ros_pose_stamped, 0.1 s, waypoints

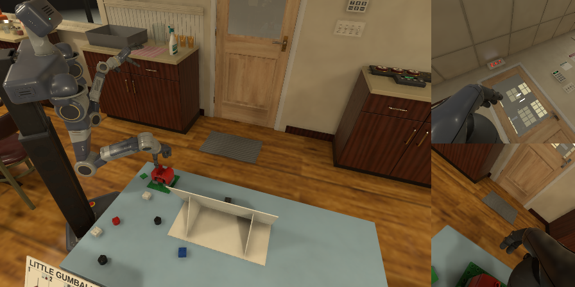R 379 -219 104, 0 -1 -100, 72 70 -1, 73, tips 14 2 124, 24 90 125, 6 90 125, -10 41 65, -21 40 59. L 466 391 448, 90 24 -37, -36 -10 -93, 96, tips 15 12 123, 21 -106 124, 4 -106 125, -13 -107 122, -28 -104 102. Base. Camera 187 -1177 955, 37 70 -61, 89 -45 3
right_pose: {position: {x: 0.3788, y: -0.2186, z: 0.1038}, orientation: {x: 0.389, y: 0.921, z: -0.005, w: 0.002}}
right_gripper: {position: 0.0729}
right_thumb: {thumb_x: 0.0140, thumb_y: 0.0019, thumb_z: 0.1240}
right_index: {index_x: 0.0240, index_y: 0.0898, index_z: 0.1254}
right_middle: {middle_x: 0.0063, middle_y: 0.0897, middle_z: 0.1254}
right_ring: {ring_x: -0.0097, ring_y: 0.0409, ring_z: 0.0651}
right_little: {little_x: -0.0215, little_y: 0.0397, little_z: 0.0588}
left_pose: {position: {x: 0.4659, y: 0.3909, z: 0.4482}, orientation: {x: -0.658, y: 0.505, z: -0.340, w: 0.444}}
left_gripper: {position: 0.0960}
left_thumb: {thumb_x: 0.0150, thumb_y: 0.0120, thumb_z: 0.1231}
left_index: {index_x: 0.0211, index_y: -0.1057, index_z: 0.1242}
left_middle: {middle_x: 0.0040, middle_y: -0.1062, middle_z: 0.1253}
left_ring: {ring_x: -0.0125, ring_y: -0.1069, ring_z: 0.1216}
left_little: {little_x: -0.0282, little_y: -0.1044, little_z: 0.1022}
base: {forward: 0.0000, left: 0.0000, turn_left: 0.000}

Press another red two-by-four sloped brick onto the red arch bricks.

right_pose: {position: {x: 0.3761, y: -0.2195, z: 0.0818}, orientation: {x: 0.394, y: 0.919, z: -0.002, w: 0.003}}
right_gripper: {position: 0.0697}
right_thumb: {thumb_x: 0.0152, thumb_y: 0.0053, thumb_z: 0.1248}
right_index: {index_x: 0.0240, index_y: 0.0905, index_z: 0.1253}
right_middle: {middle_x: 0.0062, middle_y: 0.0905, middle_z: 0.1254}
right_ring: {ring_x: -0.0097, ring_y: 0.0399, ring_z: 0.0660}
right_little: {little_x: -0.0215, little_y: 0.0392, little_z: 0.0593}
left_pose: {position: {x: 0.4664, y: 0.3901, z: 0.4475}, orientation: {x: -0.658, y: 0.508, z: -0.338, w: 0.442}}
base: {forward: -0.0001, left: 0.0000, turn_left: 0.000}
